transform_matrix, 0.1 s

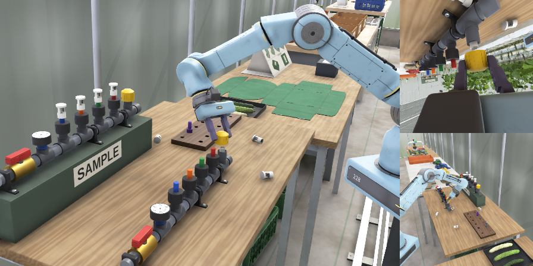R 619 -131 118, -11 63 -77, -98 -17 0, 35. Base. Camera 1078 882 571, -35 -86 -37, -93 36 5
matrix: 0.133 -0.985 -0.113 0.619 -0.759 -0.174 0.628 -0.131 -0.638 0.002 -0.770 0.118; gripper: 0.035
base: 0.000 0.000 0.000

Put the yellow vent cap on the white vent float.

matrix: 0.132 -0.985 -0.113 0.618 -0.759 -0.174 0.627 -0.125 -0.637 0.003 -0.771 0.108; gripper: 0.029
